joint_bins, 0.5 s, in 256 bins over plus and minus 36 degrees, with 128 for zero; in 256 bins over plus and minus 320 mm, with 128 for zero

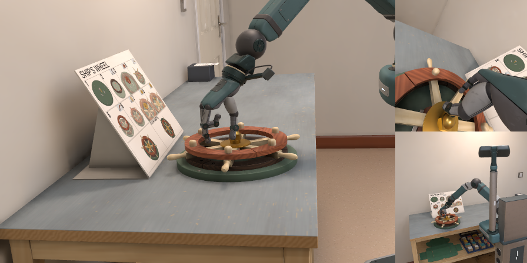R joints -38 43 86 14 1, 574 430 75, -1 0 -100, 79 61 0, 25, tips 32 20 123, 15 78 126, 7 43 74. Torso joints 597. Base. Camera 345 1668 417, 22 -94 -25, -98 -20 -7

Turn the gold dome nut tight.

130 116 151 116 126 83 125 125 128 128 128 128 128 128 128 128 128 128 128
